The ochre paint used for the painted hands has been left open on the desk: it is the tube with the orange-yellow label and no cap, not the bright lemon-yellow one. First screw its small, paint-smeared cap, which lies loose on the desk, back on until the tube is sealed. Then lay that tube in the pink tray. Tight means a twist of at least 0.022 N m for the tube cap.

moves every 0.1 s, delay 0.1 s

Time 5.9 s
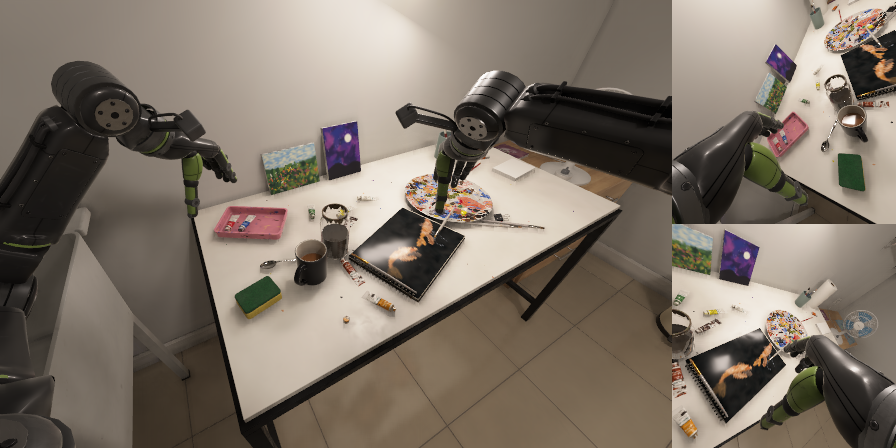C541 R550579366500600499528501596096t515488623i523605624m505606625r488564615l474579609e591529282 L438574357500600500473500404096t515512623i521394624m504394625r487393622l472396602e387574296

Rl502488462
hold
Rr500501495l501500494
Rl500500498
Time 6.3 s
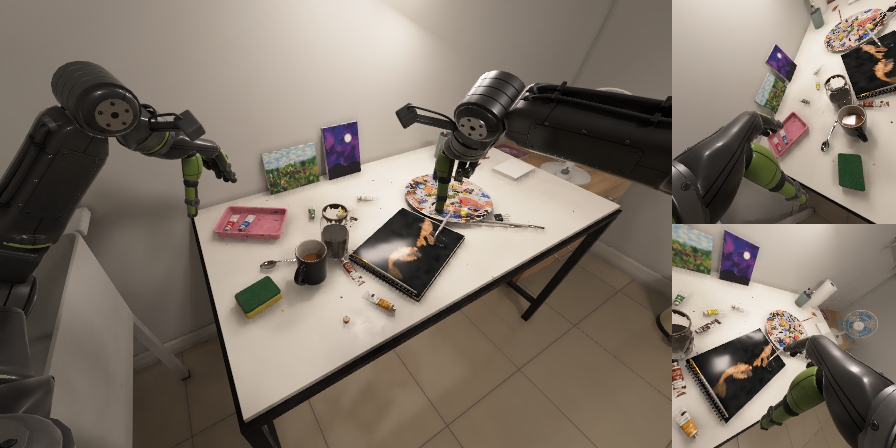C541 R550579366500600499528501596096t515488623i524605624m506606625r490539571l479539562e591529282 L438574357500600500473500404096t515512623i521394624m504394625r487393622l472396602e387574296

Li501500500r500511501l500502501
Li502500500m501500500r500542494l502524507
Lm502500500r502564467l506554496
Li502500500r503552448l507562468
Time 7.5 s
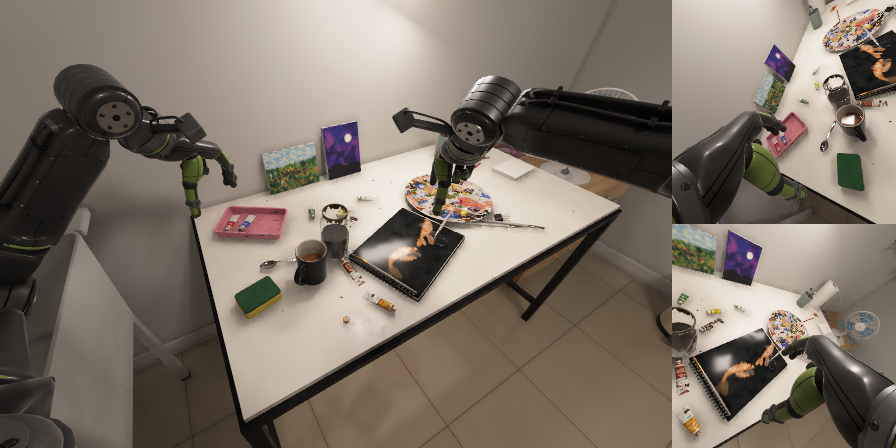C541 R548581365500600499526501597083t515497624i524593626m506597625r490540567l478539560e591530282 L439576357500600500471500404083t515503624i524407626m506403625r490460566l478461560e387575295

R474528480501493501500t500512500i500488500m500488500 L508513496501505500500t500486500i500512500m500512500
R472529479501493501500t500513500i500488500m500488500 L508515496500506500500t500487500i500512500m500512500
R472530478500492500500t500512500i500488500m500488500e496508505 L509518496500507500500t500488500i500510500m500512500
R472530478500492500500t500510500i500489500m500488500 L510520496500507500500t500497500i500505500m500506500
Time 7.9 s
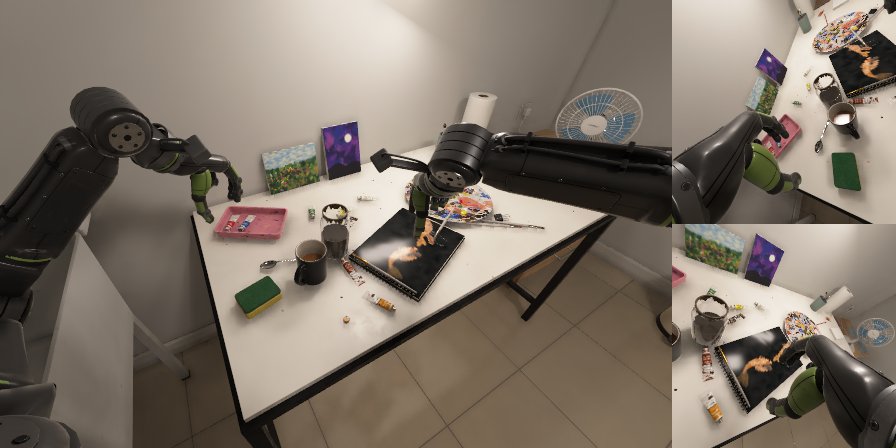C541 R538592357500600500517500599055t515511624i524579625m506583625r490540567l478539560e592534283 L441582356500600500464500407054t515487624i524421625m506417625r490460566l478461560e386577293

R472530478500492500500t500509500i500495500m500489500 L511521495500508500500t500498500i500503500m501505500
R472530479500492500500t500507500i500496500m500495500 L511521495500508500500t500502500m501500500
R472531479500492500500t500503500m500496500 L510519496500507500500t500494499i500504499m500503499r500500499l500500499
R472531478500492501500t500499500i500499500m500499500e488515509 L510518496500507500500t500497500i500501500m500502500r500499500l501500500
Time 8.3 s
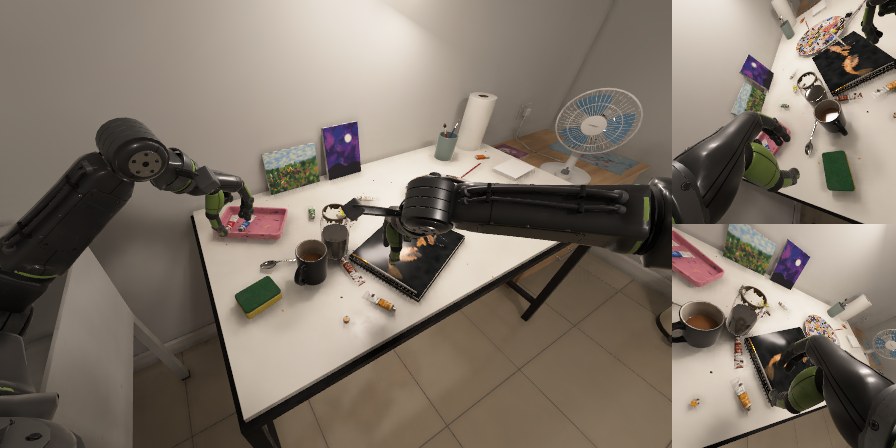C541 R525606348500600500505500600033t515522625i524570625m506570625r490540567l478539560e589539286 L446591354499600500453500412042t515483624i524426625m507424625r490460566l478461560e386581290

R473531479500493501500t500504499i500497499m500496499r500500499l501500499e487515509 L509516496500507500500t500493499i500503499m500504499r500500499l501500499
R475533480500493500500t500501500i500499500m500499500l501500500e484518510 L508515496500506500500t500500501i500499500m500500501r500500501l501500500
R477534482500494500500t500505499i500497499m500498499l500500499 L507514497501505499500t500501500i500499500m500500501
R479534483500495500500t501508498i500496499m500496499r500500497l500500497 L507513497501505499500m500499501
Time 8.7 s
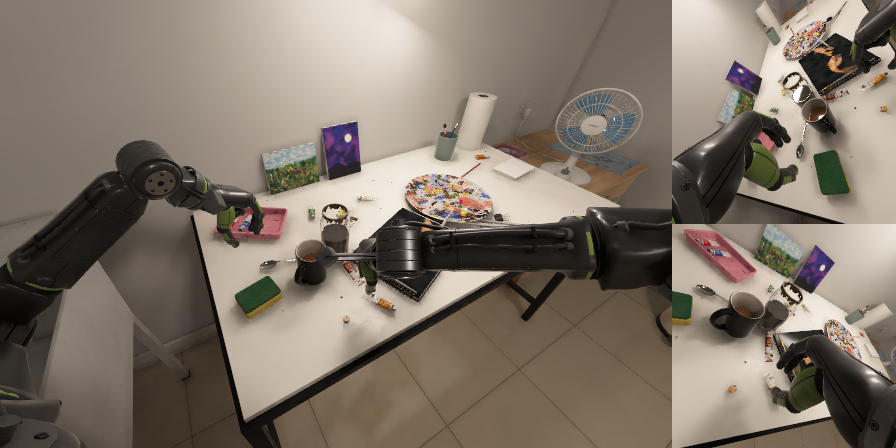C541 R514620340500600500494500600027t515525624i524567625m506567625r490540566l479539559e583546290 L449599353499600500445499417034t515477624i524429625m506427625r490460565l479461559e386584289

R483531486t500500501i500501500m500501500r500499500l500500501 L506510497500504500500t500501500
R487526489500498501500t500498501r500500501l500500501 L506508497500504500500
R490521491500498501500 L505507498500503500500
R493516493501498500500t500498500 L504505498500502500500
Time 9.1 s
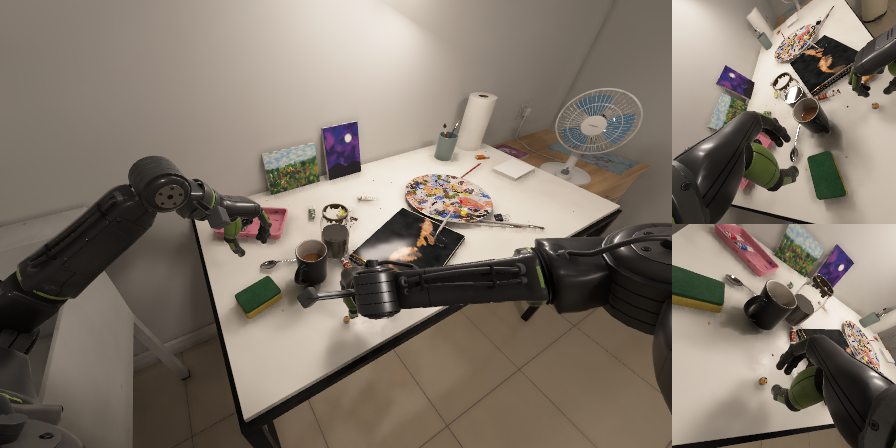C541 R506634334500600500489500599025t515527624i524567625m506567625r490540566l479539559e578556293 L452604353500600500439500421038t515480624i524427625m506426626r490460566l479461559e386586287

R495509495e493506502 L502503498
R498502498e497500501 L501500498500501500500
Re498498501
hold
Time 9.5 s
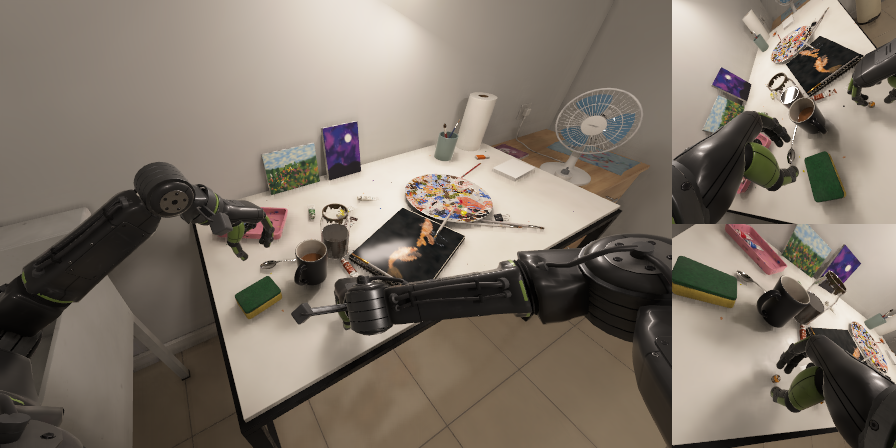C541 R503639333500600501487499599028t515525624i524568625m506568625r490540566l478539559e576559293 L453606352500600500437500422038t515480624i524427625m506426626r490460566l479461559e386587287

L501499499
hold
hold
hold
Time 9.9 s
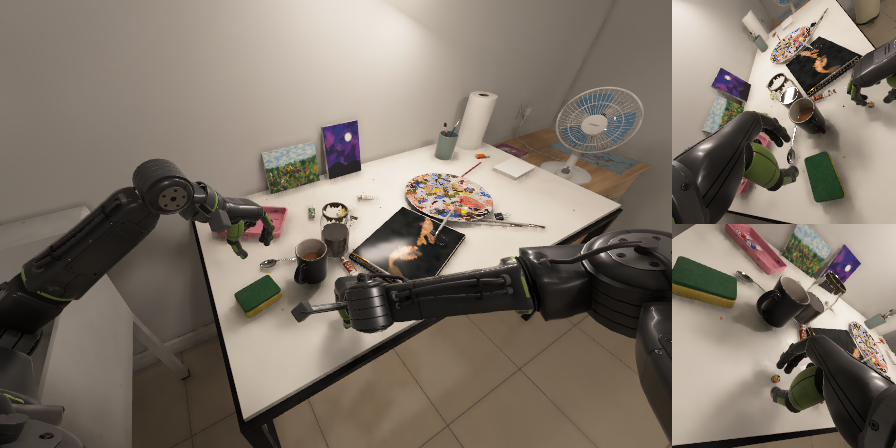C541 R503638333500600500487500599028t515525624i524568625m506568625r490540566l478539559e576558293 L453605353500600500437500422038t515480624i524427625m506426626r490460566l479461559e386586288

R502499498 L501498498
hold
hold
L501498499
R500500500
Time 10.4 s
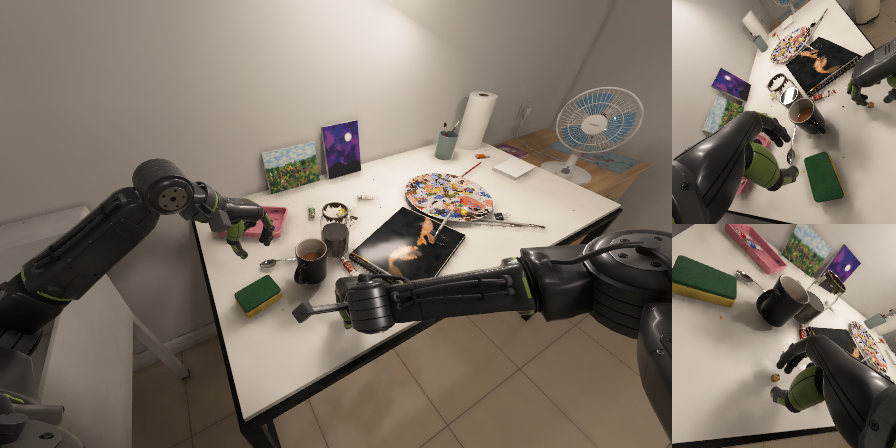C541 R504638332500600500487500599028t515525624i524568625m506568625r490540566l478539559e576558293 L453605352500600500437500422038t515480624i524427625m506426626r490460566l479461559e386586288

R501502502
R501503502
R501503502499499500500
R501504502
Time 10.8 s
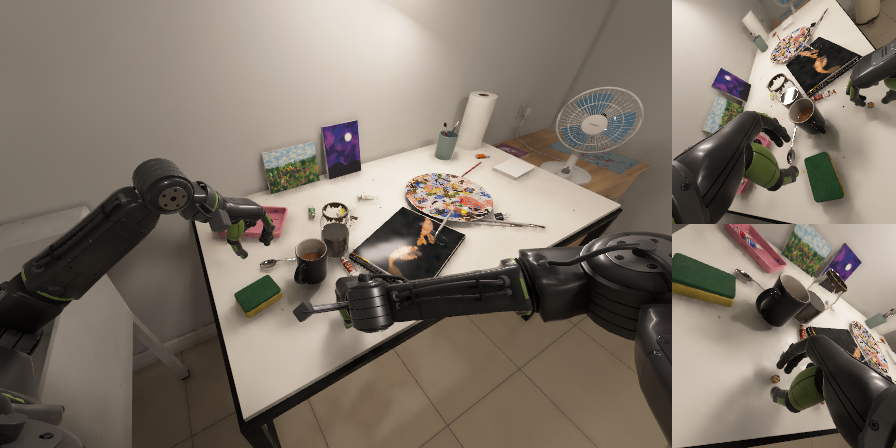C541 R504639333500600500487500599028t515525624i524568625m506568625r490540566l478539559e576558293 L453605352500600500437500422038t515480624i524427625m506426626r490460566l479461559e387586288

R501504501
R501504499
R501504499
R501504499
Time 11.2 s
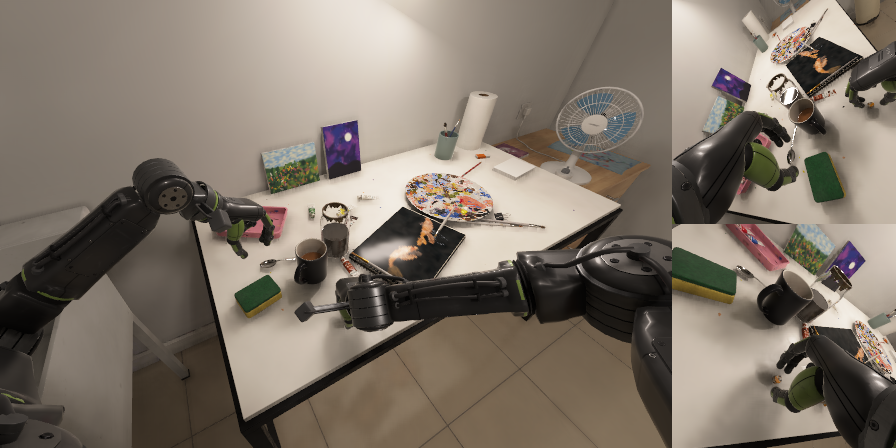C541 R504641334500600499486501599028t515525624i524568625m506568625r490540566l478539559e576560293 L453605352500600500437500422038t515480624i524427625m506426626r490460566l479461559e387586288

R501503499
R501502500
R501502501
R502502501
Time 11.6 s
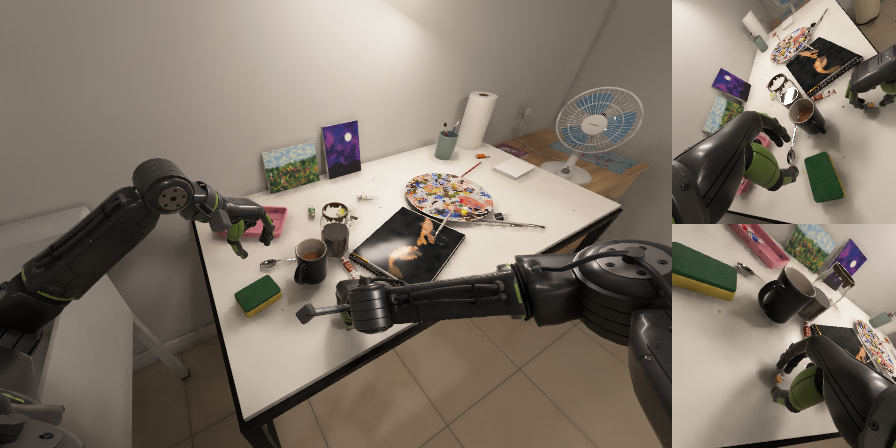C541 R504643334500600499486501599028t515525624i524568625m506568625r490540566l478539559e575561293 L453605352500600500437500422038t515480624i524427625m506426626r490460566l479461559e387586288

R502502500
R502502500
R502502500
R501499499
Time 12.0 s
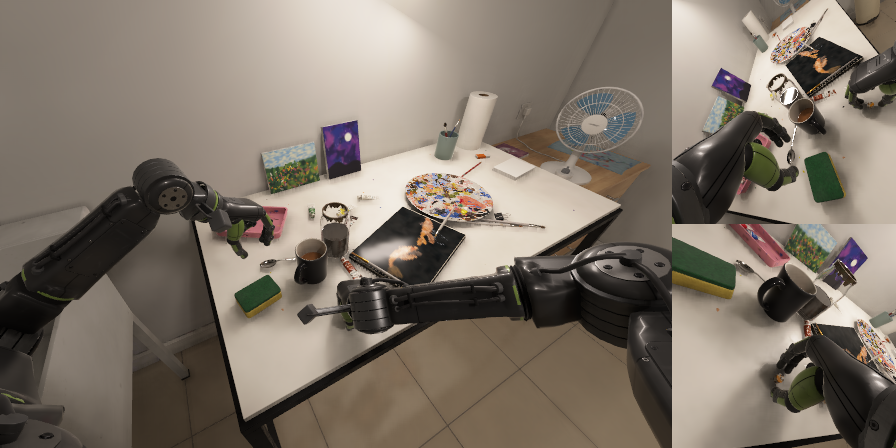C541 R505644335500600499486501599028t515525624i524568625m506568625r490540566l478539559e575562293 L453605352500600500437500422038t515480624i524427625m506426626r490460566l479461559e387586288

hold
R500499499
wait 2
Rt499501500
Rt499503500i500499500m500498500
Rt500505500i500496500m500496500
Rt500505500m500496500
Rt500505500i500496500m500496500
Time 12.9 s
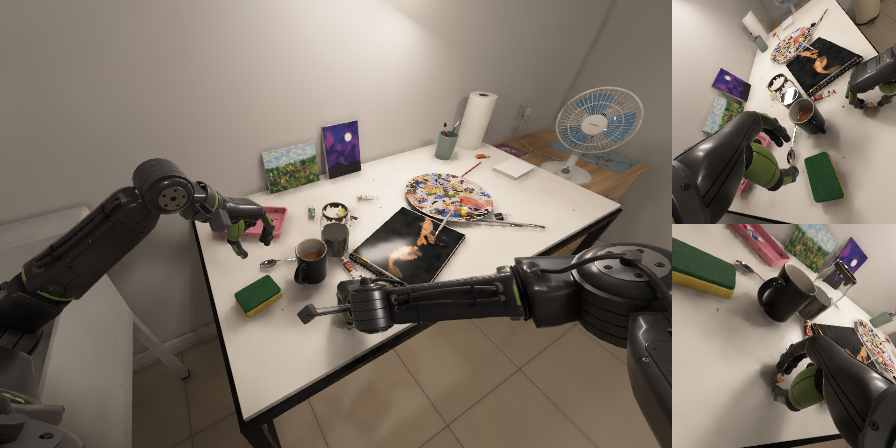C541 R505644335500600499486501599023t515528624i524566625m506566625r490540566l478539559e576562293 L453605352500600500437500422038t515480624i524427625m506426626r490460566l479461559e387586288

Rt500504500i500496500m500496500
Rt500504500i500496500m500496500
Rt500505500i500496500m500496500
Rt500505500i500496500m500496500
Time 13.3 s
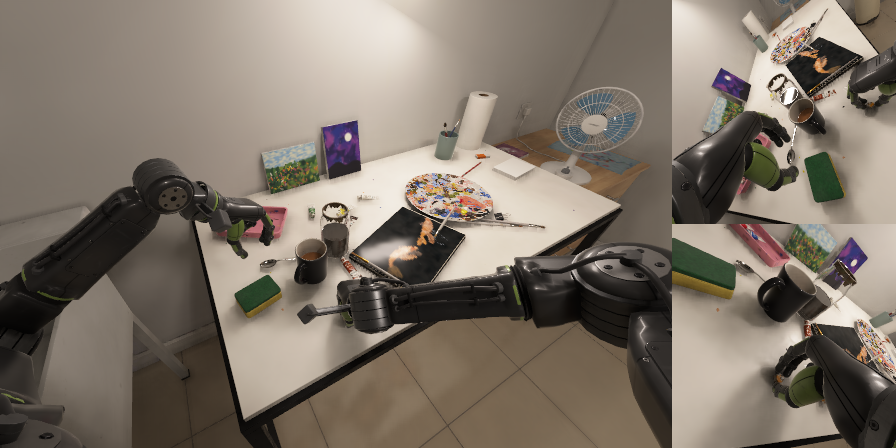C541 R505644335500600499486501599014t515532625i524561625m506561625r490540566l478539559e576562293 L453605352500600500437500422038t515480624i524427625m506426626r490460566l479461559e387586288

Rt500505500i500496500m500496500
Rt500501500i500499500m500495500
Ri500501500m500495500
Rt500504499i500498500m500500499
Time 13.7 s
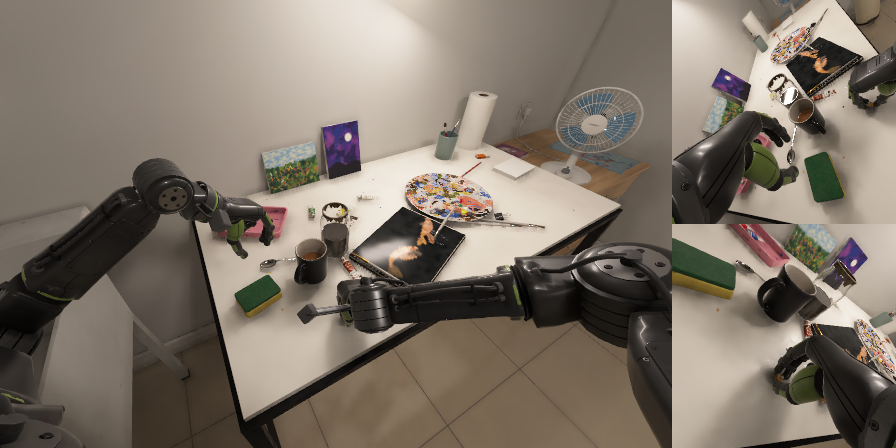C541 R505644335500600499486501599008t515534625i524559626m506557626r490540566l478539559e576562293 L453605352500600500437500422038t515480624i524427625m506426626r490460566l479461559e387586288

Rt500508498i499496499m500500499r500500498l501500499
Rt501509498r500500497l501500497
Rt501507498m500498499
Rr500500497
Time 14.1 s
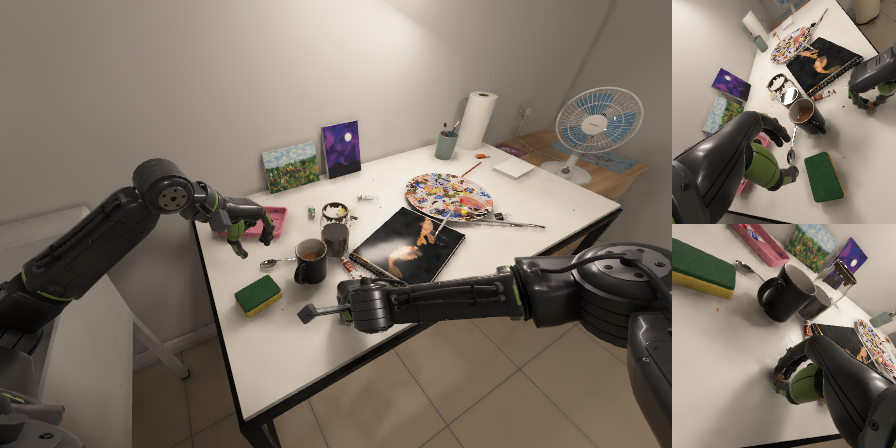C541 R505644335500600499486501599007t515536625i524559626m506557625r490540564l479539558e576562293 L453605352500600500437500422038t515480624i524427625m506426626r490460566l479461559e387586288

Rr500500497l500501498
hold
Rr500501498l500501498
hold
R502493498501501501500r500501499 L509500497
R505483498502501503500r500501499 L520503495
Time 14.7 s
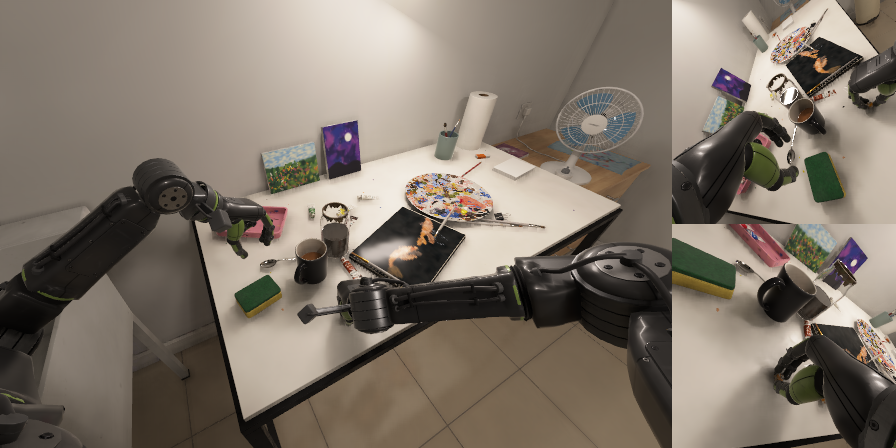C541 R505644335500600499486501599007t515536625i524559626m506557625r490541561l478541554e576562293 L453605352500600500437500422038t515480624i524427625m506426626r490460566l479461559e387586288

R513475500502502507500 L532506493
R523472502503502510500i499496499 L541508492
R535477506504503513500r500500499l500500499e546493478 L548509490
R546487510505504516500e552504469 L550510490
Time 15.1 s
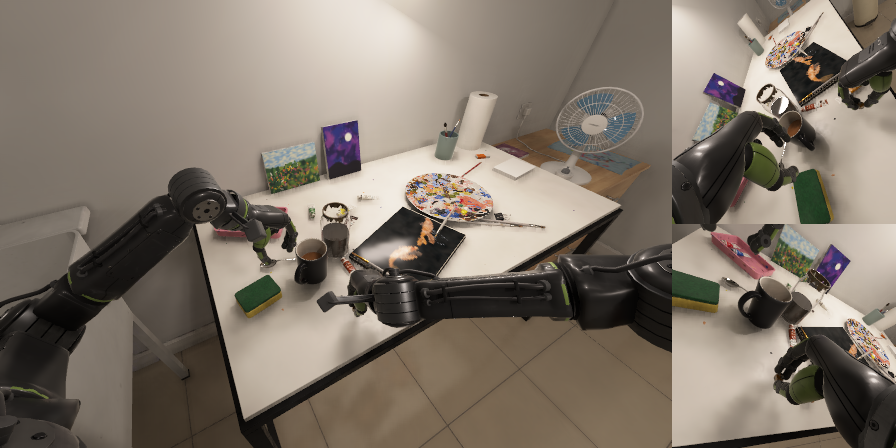C541 R511634336489599504489495599007t515536625i524559626m506557625r490542560l478541554e586559289 L468608350500600500437500422038t515480624i524427625m506426626r490460566l479461559e394592293

R553493513505505518500e553510462 L550511490
R555496515505505518500e548512459 L550511489501500500500
R554496515506504517500 L548511489
R554496515506504517500 L548511490
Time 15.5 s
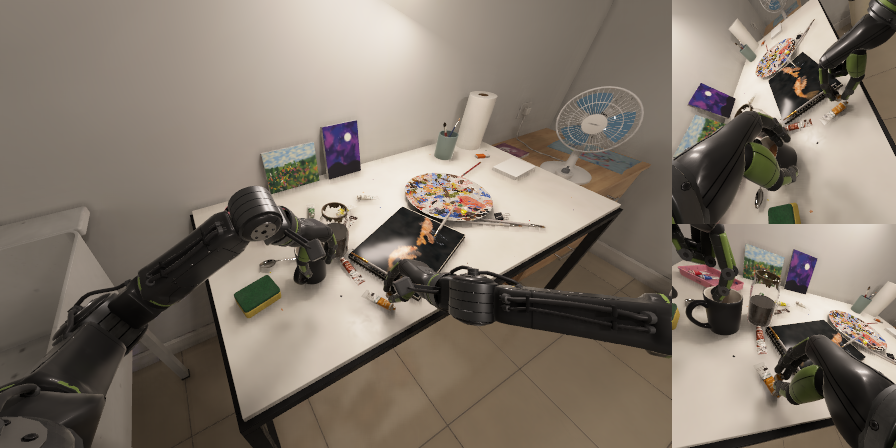C541 R532631343464593512499486599007t515536625i524559626m506557625r490541559l478541553e607561275 L488614346500600500437500422038t515480624i524427625m506426626r490460566l479461559e409600301

R549497513505504516500 L547515492
R542498511504504514500 L545521494
R532497508503503511500 L541526496
R523497506503502508500 L537528498
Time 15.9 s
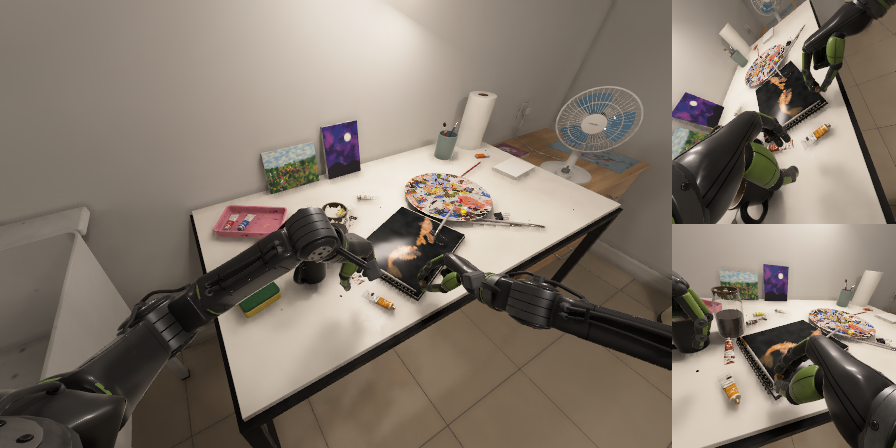C541 R551630349446581521508480598007t515536625i524559626m506557625r490541559l478541553e618567260 L508622344500600500438500422038t515480624i524427625m506426626r490460566l479461559e426606305

R513498504502501504500 L532527499
L527523499
L520518500
R499499499 L515513500
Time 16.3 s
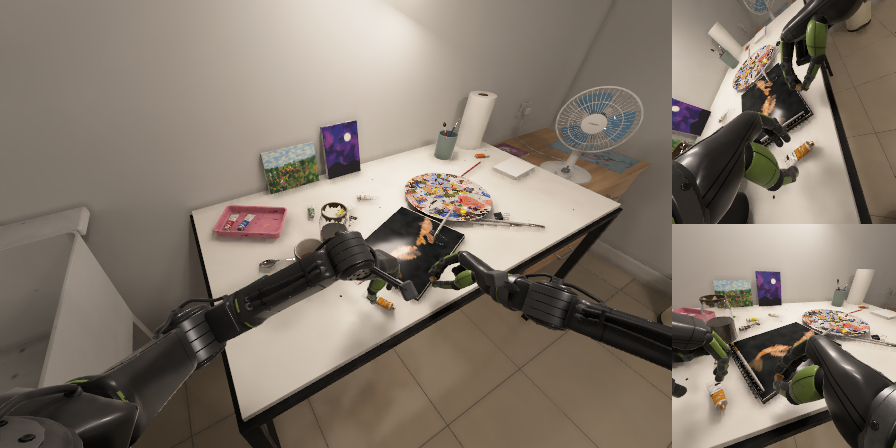C541 R556629350442578523510479597007t515536625i524559626m506557625r490541559l478541553e619568257 L522633344500600500438500422038t515480624i524427625m506426626r490460566l479461559e437610304

L508507499
L503502499
hold
hold
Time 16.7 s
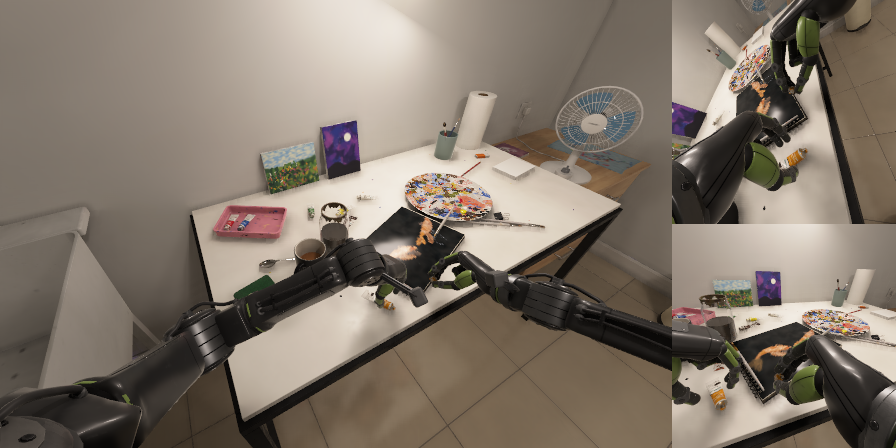C541 R556629350442578523510479597007t515536625i524559626m506557625r490541559l478541553e619568257 L525636344500600500438500422038t515480624i524427625m506426626r490460566l479461559e441611303

hold
hold
R498499499 L498499499
R497498500 L497499500
R497498500 L497499500
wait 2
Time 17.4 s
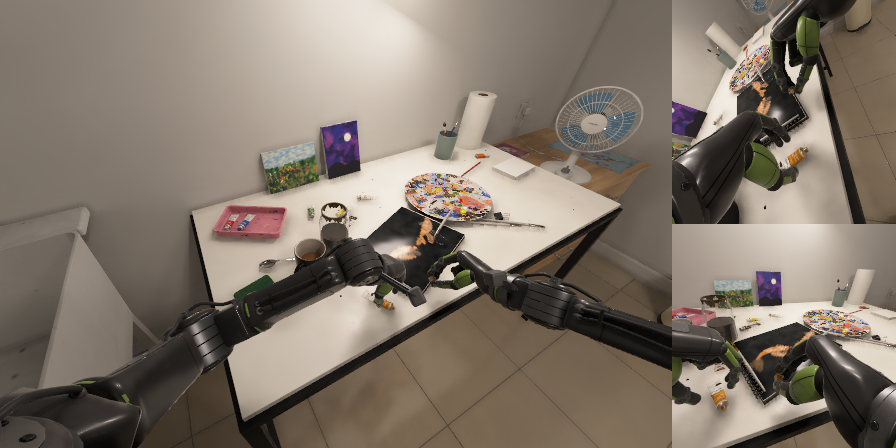C541 R555629350442578523510479597007t515536625i524559626m506557625r490541559l478541553e619568257 L524636344500600500438500422038t515480624i524427625m506426626r490460566l479461559e441611303

R499499499
L499501499
L498503498
L498504498
L498504498
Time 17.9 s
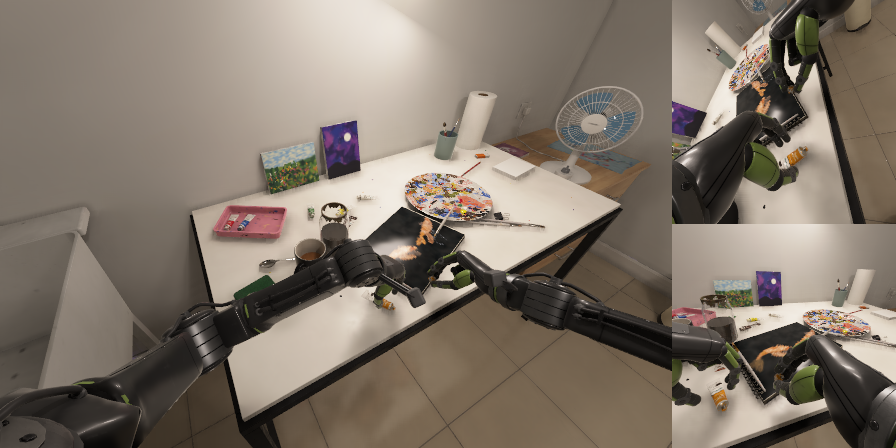C541 R555629350442578523510479597007t515536625i524559626m506557625r490541559l478541553e619568257 L524637344500600500438500422038t515480624i524427625m506426626r490460566l479461559e440612303

L498505498
L498505499
L498504500
L498504500
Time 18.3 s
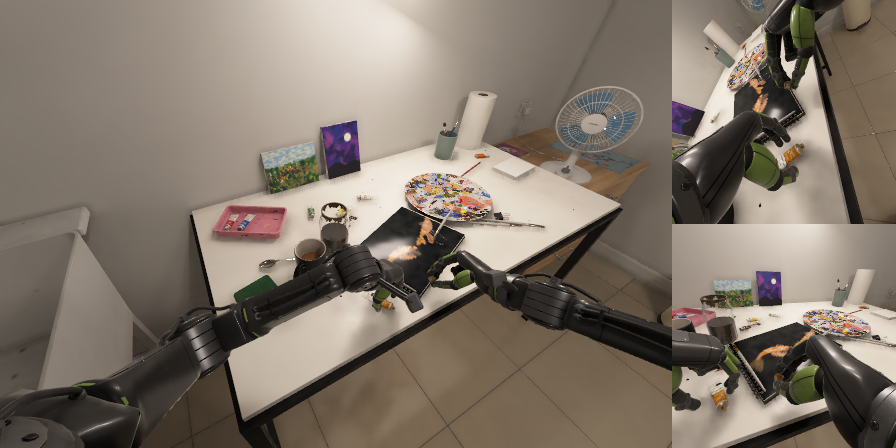C541 R555629350442578523510479597007t515536625i524559626m506557625r490541559l478541553e619568257 L524640344500600500438500422038t515480624i524427625m506426626r490460566l479461559e439613302

L499504499
L499505499
L499504500
L499503500
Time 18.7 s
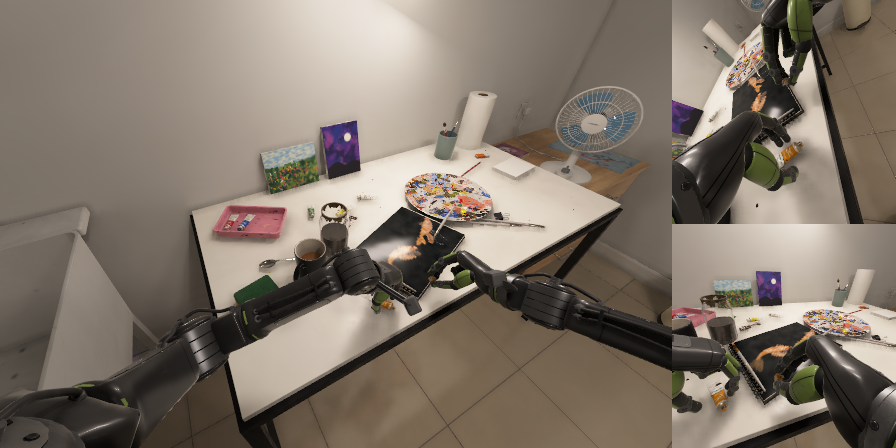C541 R555629350442578523510479597007t515536625i524559626m506557625r490541559l478541553e619568257 L524642344500600500438500422038t515480624i524427625m506426626r490460566l479461559e439613301

L499502501
L499501501
L499501501
L499502501
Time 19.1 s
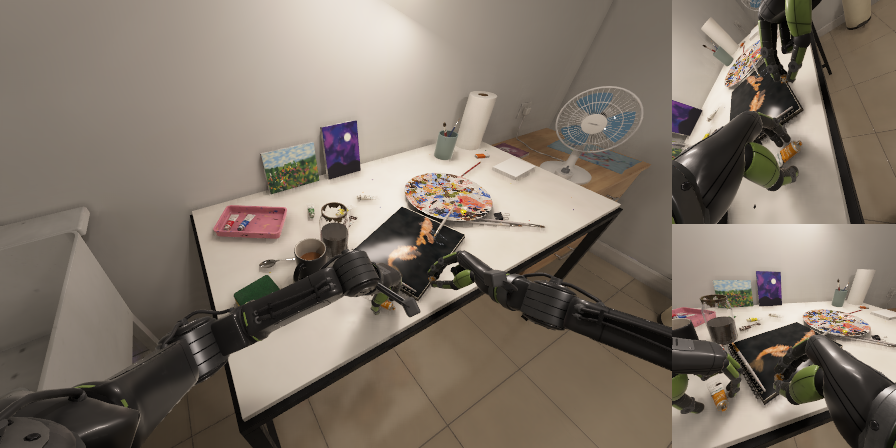C541 R555629350442578523510479597007t515536625i524559626m506557625r490541559l478541553e619568257 L523643344500600500438500422038t515480624i524427625m506426626r490460566l479461559e439614300

L499502501
L499502501
L499502501
L499499499
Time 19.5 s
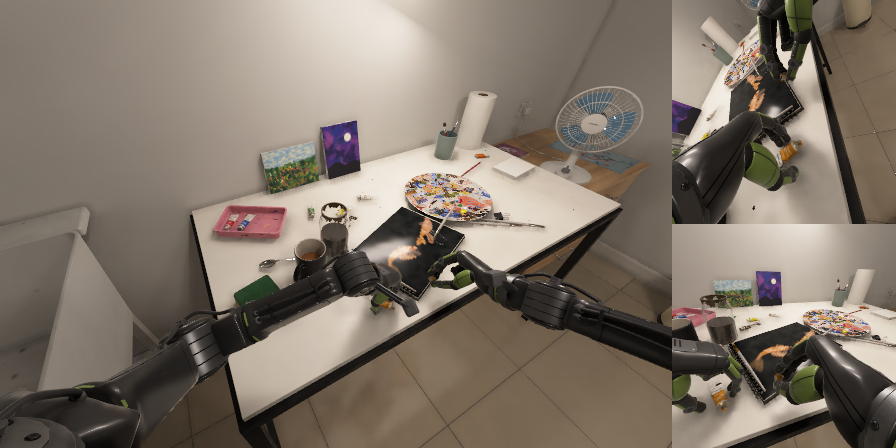C541 R555629350442578523510479597007t515536625i524559626m506557625r490541559l478541553e619568257 L523644345500600500438500422038t515480624i524427625m506427626r490460566l479461559e439614300

hold
Lm500500499
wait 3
Lt500496500i500502500m500503500
Lt500495500i500504500m500504500
hold
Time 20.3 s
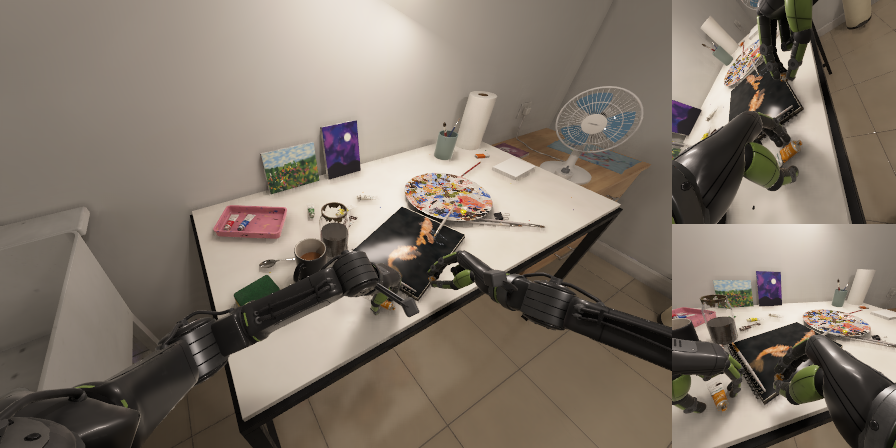C541 R555629350442578523510479597007t515536625i524559626m506557625r490541559l478541553e619568257 L523644345500600500438500422037t515479624i524427625m506427625r490460566l479461559e439614300

Lt500495500i500504501m500504501
Lt500496500i500504500m500504500
Lt500496500i500505500m500504500
Lt500496500i500506500m500505500
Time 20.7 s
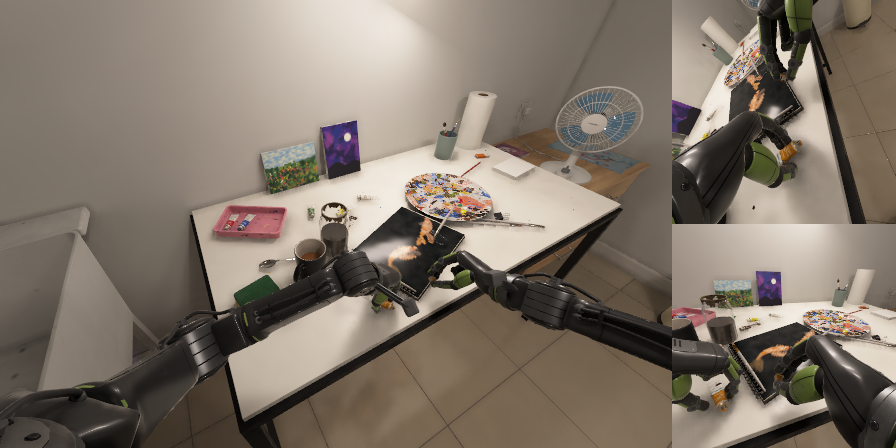C541 R555629350442578523510479597007t515536625i524559626m506557625r490541559l478541553e619568257 L523644345500600500438500422026t515474624i524432626m506432625r490460566l479461559e439614300

Lt500495500i500505500m500505500
Li500505500m500505500
Lt500499500i500501500m500501500
Lt500494498i499503499m500502499r500500499l500500499
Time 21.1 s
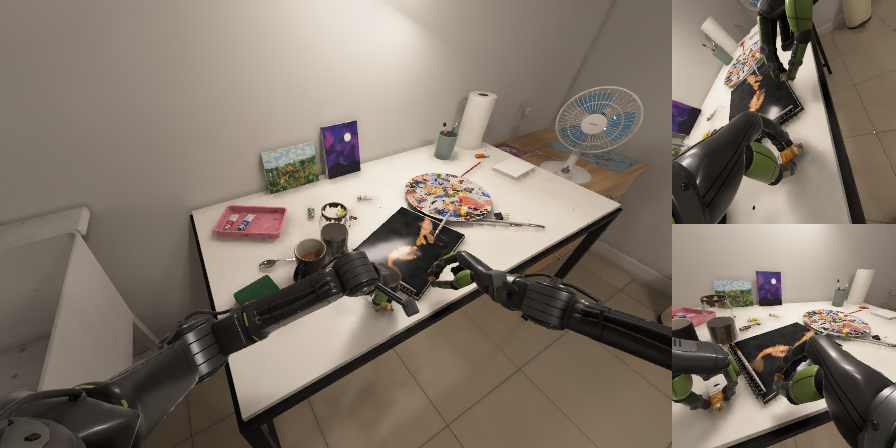C541 R555629350442578523510479597007t515536625i524559626m506557625r490541559l478541553e619568257 L523644345500600500438500422019t515471625i524437626m506437626r490460566l479461559e439614300

Lt500493498r500500497l500500497
Lt500491498i499505499m500504499
Lt500492498r500500497
Lr500500497l500500498
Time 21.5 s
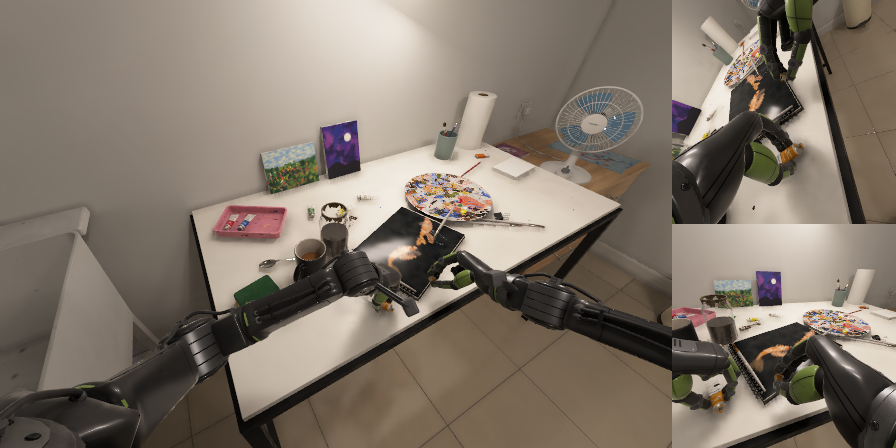C541 R555629350442578523510479597007t515536625i524559626m506557625r490541559l478541553e619568257 L523644345500600500438500422018t515470624i524438626m507437625r490460564l479461557e439614300

Ll500499498
hold
Lt501493498r500499498l500499498
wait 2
R496498498500500501500 L499497500499499498500m499504498r500499499
